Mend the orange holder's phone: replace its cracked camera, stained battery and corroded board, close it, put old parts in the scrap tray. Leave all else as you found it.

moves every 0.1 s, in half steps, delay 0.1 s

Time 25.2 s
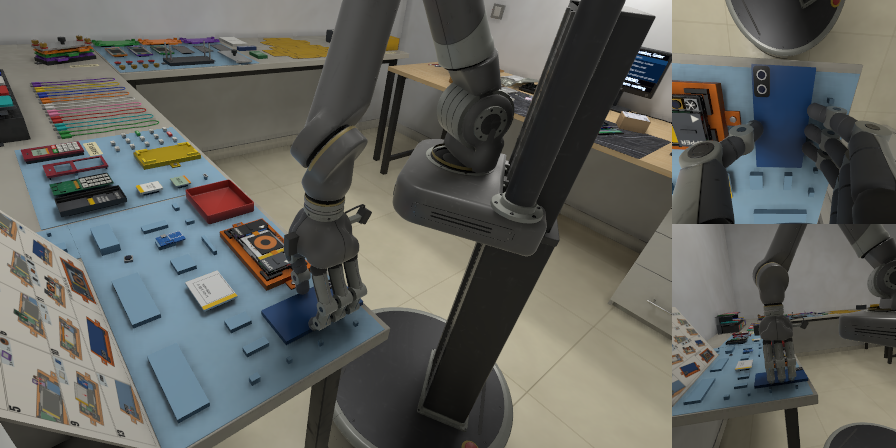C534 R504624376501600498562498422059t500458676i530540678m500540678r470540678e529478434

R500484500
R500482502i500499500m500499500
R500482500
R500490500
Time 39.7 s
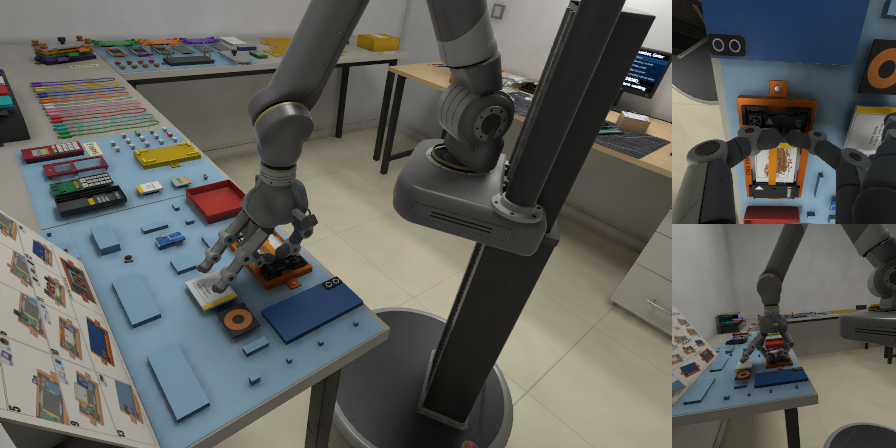C534 R482626401498600499422498438004t500485657i530625656m500512660r470625657e530477437

Rt500503500m500495500
Rt500504500
Rm500501500
Rt500502499i500499501m500495497r500499501
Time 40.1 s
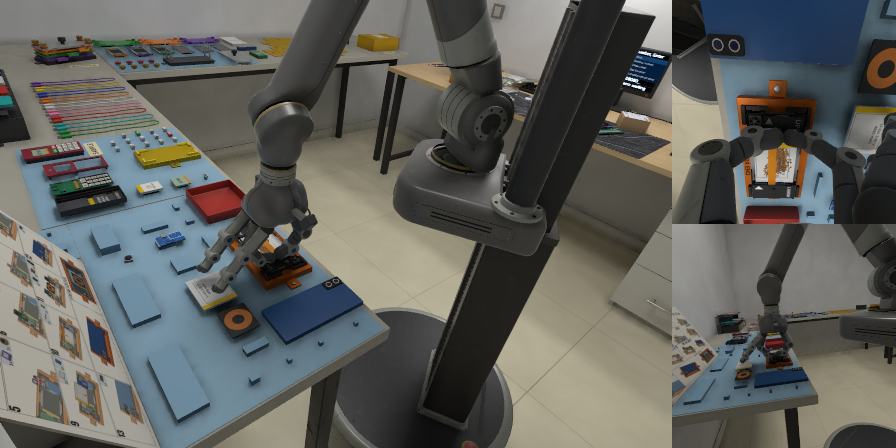C534 R482626401498600499422498438000t500488658i530625656m500509660r470625657e530477437

Rt500508494i500494505m500483489r500494505
Rt500514490i500493506m500473481r500493506
Rt500517488i500492506m500470477r500492506
R502502500502500500500t500518488i500492506r500492506
R502502500504500503500t500518487i500492506m500470477r500492506
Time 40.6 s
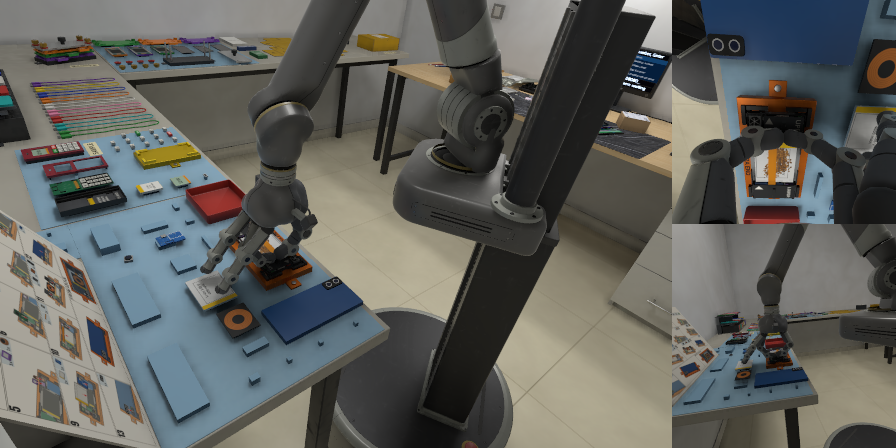C534 R482626401498600499422498438000t500488658i530617663m500509660r470617663e530477437

R502500500505500505500i500492505r500492505
R502500500505500505500i500492505r500492505
R502498500505500505500i500492505r500492505
Ri500492505r500492505
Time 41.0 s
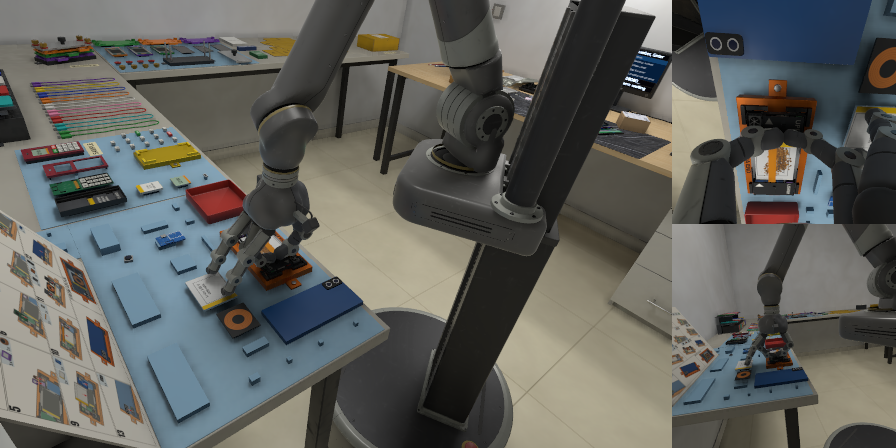C534 R482626401495600502422498438000t500488658i530608669m500508661r470607669e532476434

Ri500492505m500470476r500492505
R502496500i500491504r500492504
hold
R502496502
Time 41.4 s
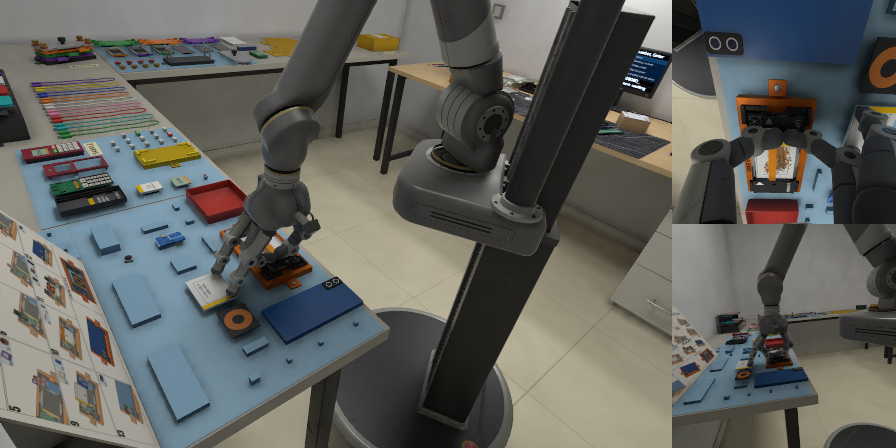C534 R482625401494600503422498438000t500488658i530598675m500508661r470598675e532476434

R500498502i500498501r500498501
R500498500
hold
hold
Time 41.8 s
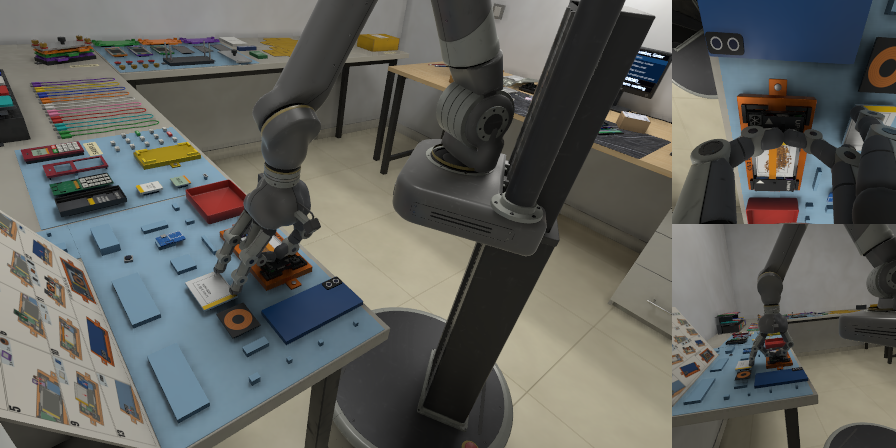C534 R482625401494600504422498438000t500488658i530595676m500508661r470595676e533476434

hold
R500494502496500497500t500516489m500474480r500499500
R500488502495500495500t500514490m500477483
R500482502495500495500t500512491m500479485
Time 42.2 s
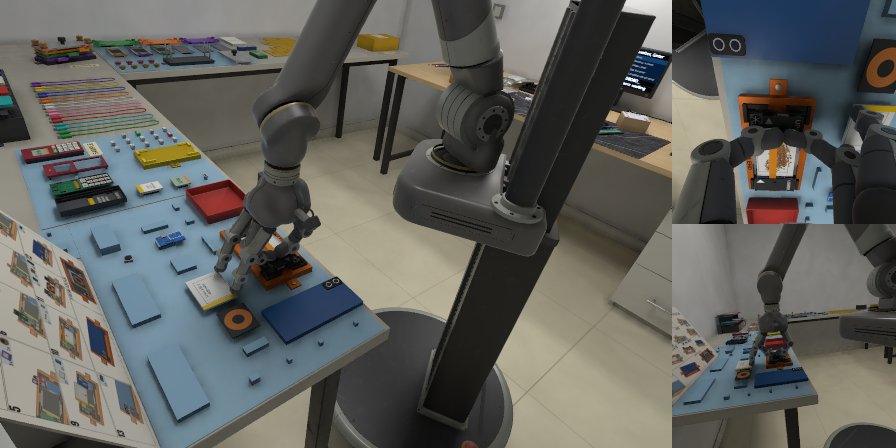C534 R483623401496600502422498438000t500488658i530594676m500508661r470594676e533476436

R500480500495500495500t500511493m500480487
R500486498m500482488
R498494500t500510493
Rm500483489
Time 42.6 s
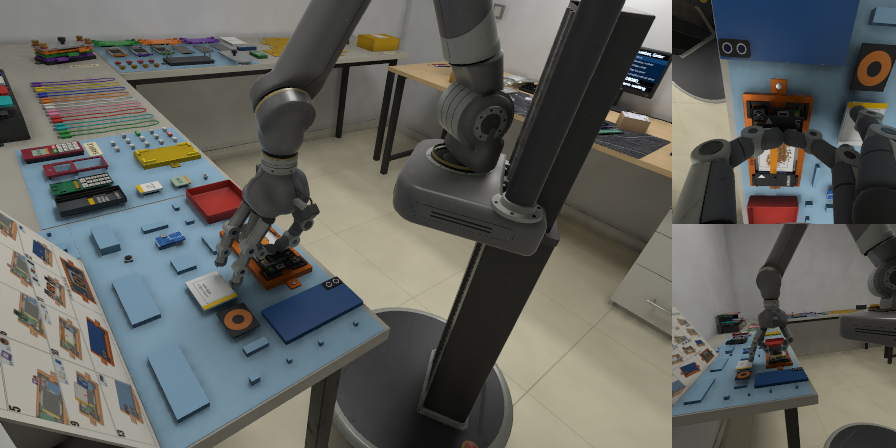C534 R482620401498600499422498438000t500487658i530594676m500508661r470594676e534475438

Rm500484489
R500498500t500509494m500484490
R501490490
R500482472498500500500
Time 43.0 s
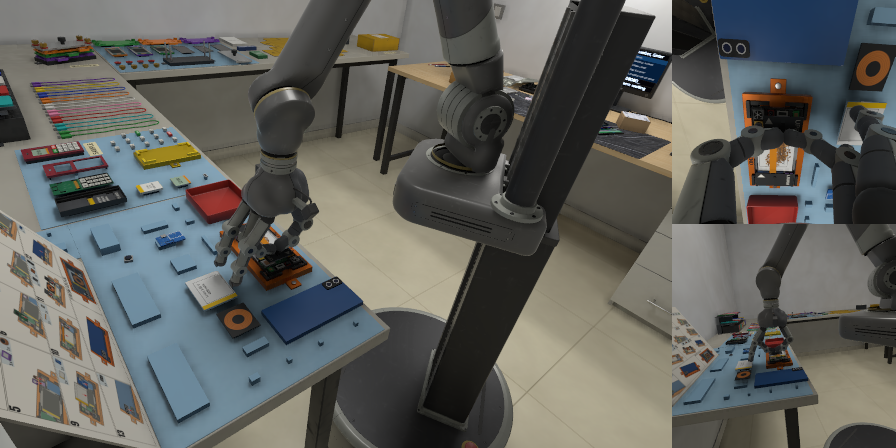C534 R482620400498600499422498438000t500487658i530594676m500508661r470594676e535474438

R500482441498500502500m500485490
R498490415497500504500
R498498403495500505500
R498500401495500505500
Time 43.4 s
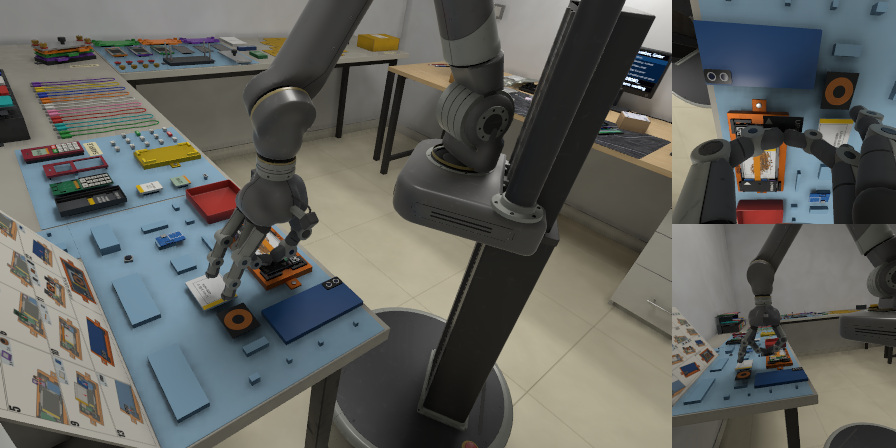C534 R482617383496600497422495438000t500487658i530594676m500508661r470594676e533476432

R500500401495500505500e493516451
R498502401495500505500
R499516407495500505500
R499532421495500505500
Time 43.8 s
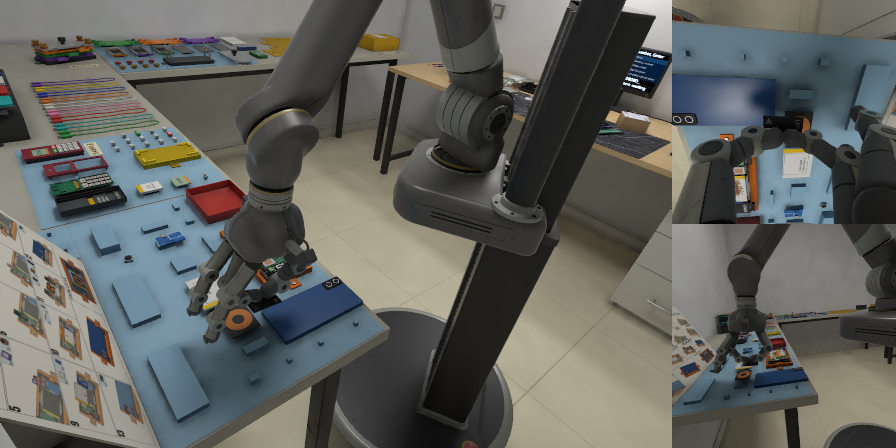C534 R481619362492600494422490439000t500487658i530594676m500508661r470594676e530481421

R499542449
R501542478
R500532498
R500522502
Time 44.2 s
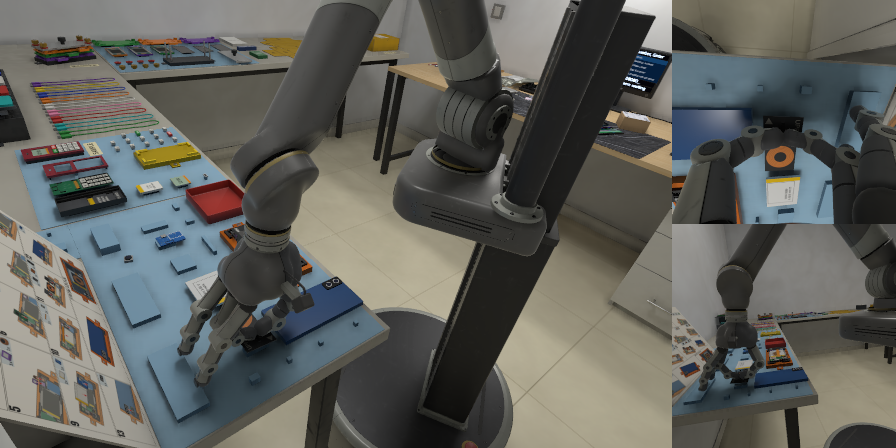C534 R481627355491599493422489439000t500487658i530594676m500508661r470594676e527486414

R500514502
R500510502
hold
hold
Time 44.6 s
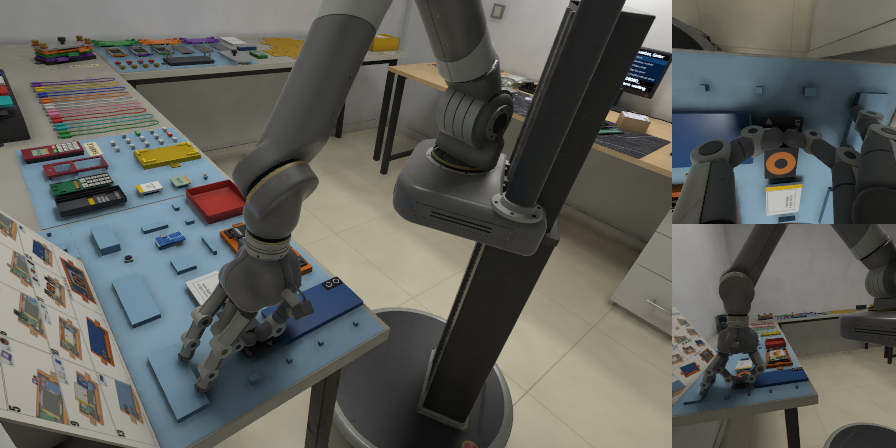C534 R481629355490599493422488438000t500488658i530595676m500508661r470594676e526487413

hold
Rt500504497m500492495
R500500500t500500501m500499500
R500498500t500498500m500501500
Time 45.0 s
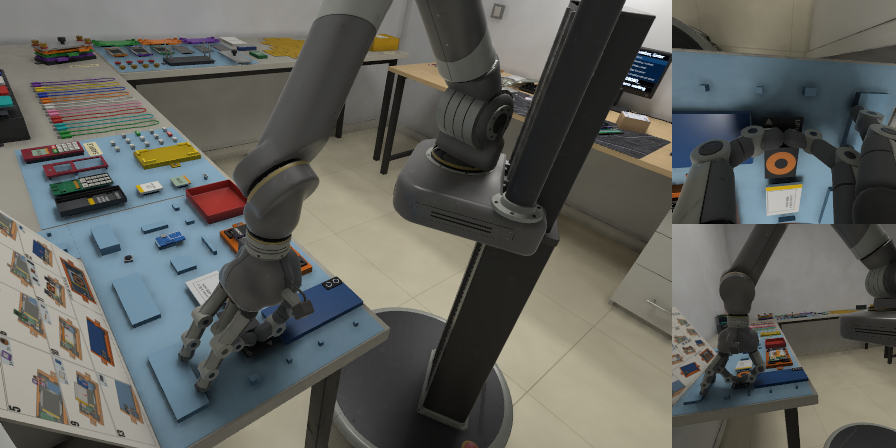C534 R481629355490599493422488438000t500487658i530595676m500508661r470594676e526487414

R500496500t500497500m500503500
R500492500t500496500m500505500
R500488500t500493500i500509496m500509500r500509496
R500484500t500496500i500517491m500507500r500519490
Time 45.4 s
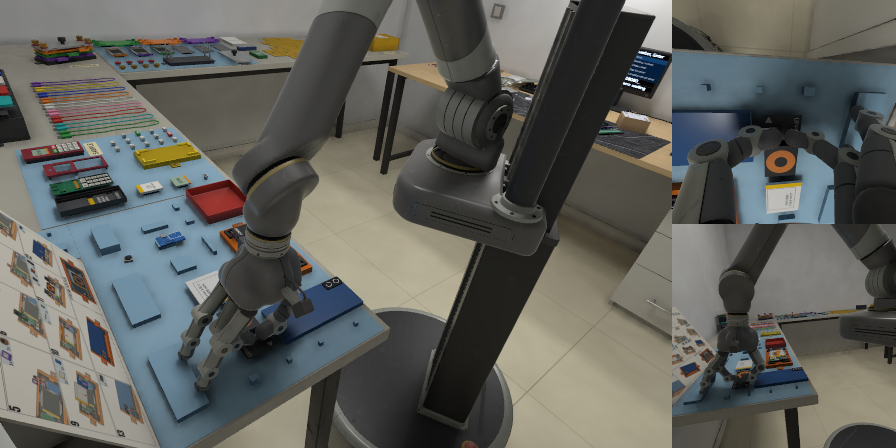C534 R481627355491599493422488438007t500483658i530596675m500513661r470596676e526486414

R499480504i500517490m500504499r500520489
R498472514i500516489r500517488
R494466529i500514489r500512490
R488472559500500498500i500511492r500509493
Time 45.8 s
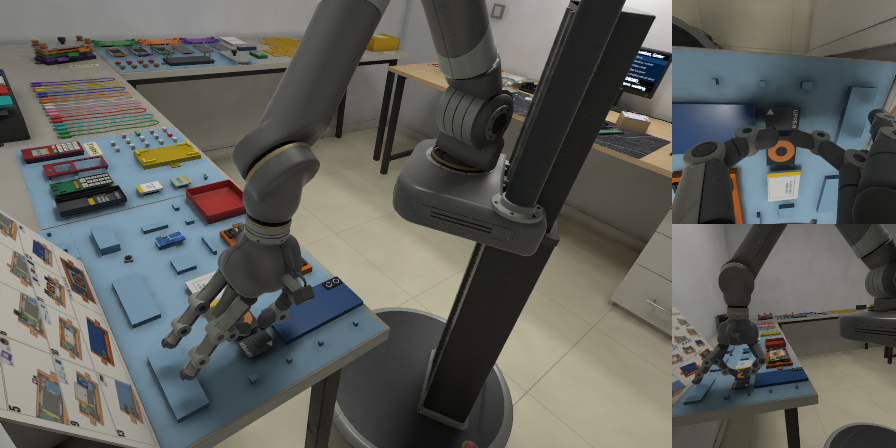C534 R480622358490599493422488438013t500481658i530617663m500517660r470618662e529483418

R482486586503500496500i500507495r500506495
R478496596503500496500
R478500596503500496500i500501499r500501499
R478500596505500497500
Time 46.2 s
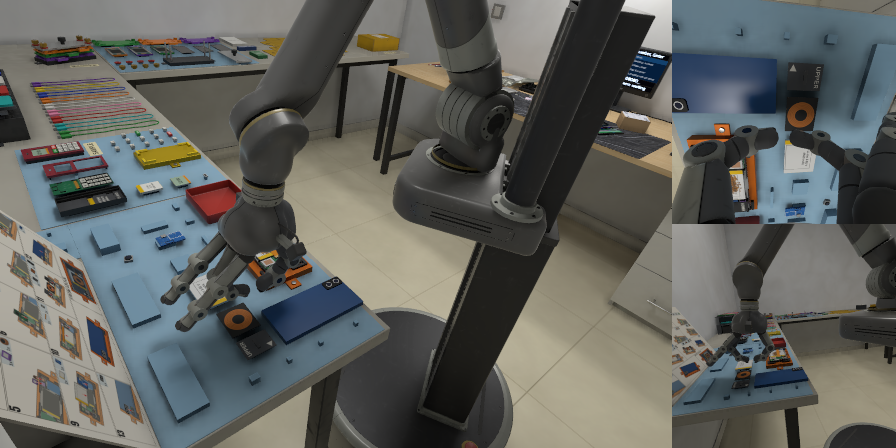C534 R476620378493600494422490438013t500481658i530624657m500517660r470624657e529479429

R478500596505500497500
R478500596503500496500i500502498
R478500596503500496500
R480500596505500497500
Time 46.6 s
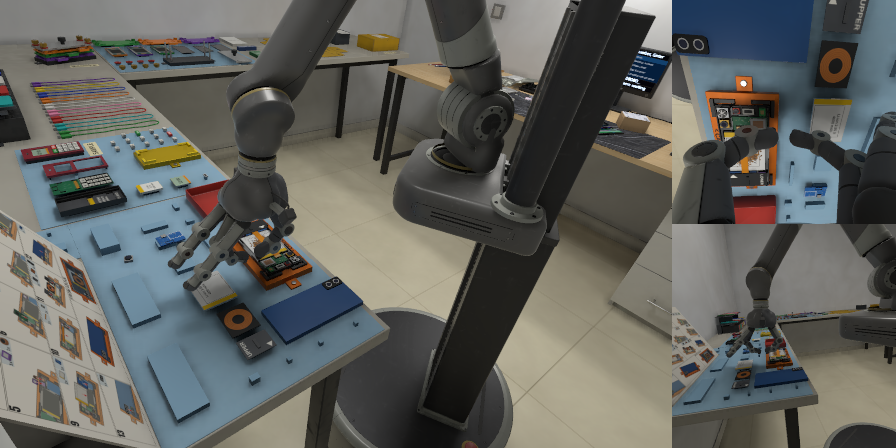C534 R472620399495600496422494438013t500481658i530623659m500517660r470625657e529477439

R481500594505502497500
R479502592505502497500
R479506588503500496500
R485514565
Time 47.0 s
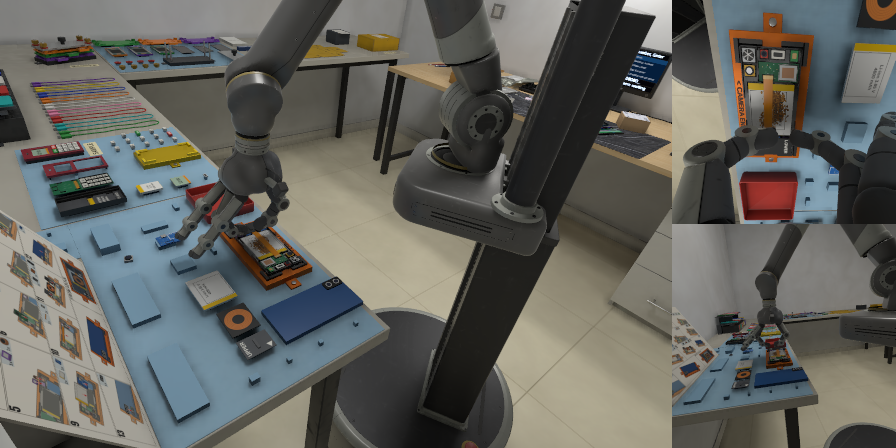C534 R468620420498600498422497438013t500481658i530623659m500517660r470625657e528477447

R492520539502500498500
R498522516
R499518504
R500512500
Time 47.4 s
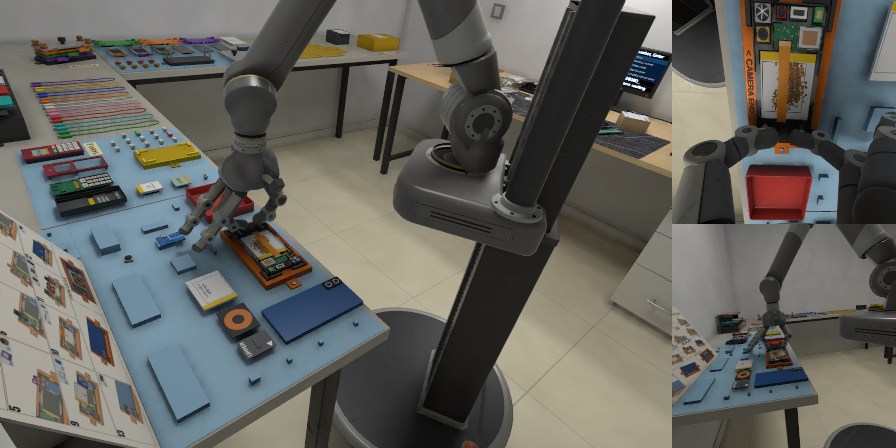C534 R467625425499600499422498438013t500481658i530623659m500517660r470625657e525478448

R500508500
R500506500
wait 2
Rt500504500i500502498m500496500
Rm500495500
